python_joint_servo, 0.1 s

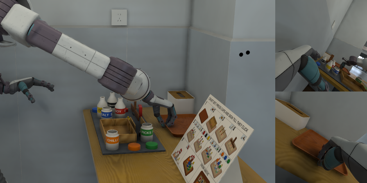R joints 64 53 -75 93 16 -66 91, 761 -390 23, 14 -8 -99, 83 -53 17, 1, tips 22 49 153, 33 70 152, 9 70 152. L joints -27 29 -4 134 80 -11 0, 372 115 140, 35 -85 -38, -92 -25 -29, 119, tips 21 14 152, 30 -130 154, 6 -130 154. Torso joints 530. Base. Camera -662 -1641 672, 68 69 -25, 72 -70 2
right.servo_j([1.125, 0.925, -1.306, 1.615, 0.273, -1.146, 1.586])
right.gripper.move(0.001)
right.move_thumb(0.022, 0.049, 0.153)
right.move_index(0.033, 0.070, 0.152)
right.move_middle(0.009, 0.070, 0.152)
left.servo_j([-0.468, 0.513, -0.071, 2.342, 1.401, -0.188, -0.007])
left.gripper.move(0.119)
left.move_thumb(0.021, 0.014, 0.152)
left.move_index(0.030, -0.130, 0.154)
left.move_middle(0.006, -0.130, 0.154)
torso.move(0.530)
base.move(0.000, 0.000, 0.000)

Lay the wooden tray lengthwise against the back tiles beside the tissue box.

right.servo_j([1.137, 0.921, -1.304, 1.599, 0.303, -1.143, 1.557])
right.gripper.move(0.002)
right.move_thumb(0.022, 0.048, 0.153)
right.move_index(0.033, 0.071, 0.152)
right.move_middle(0.008, 0.071, 0.152)
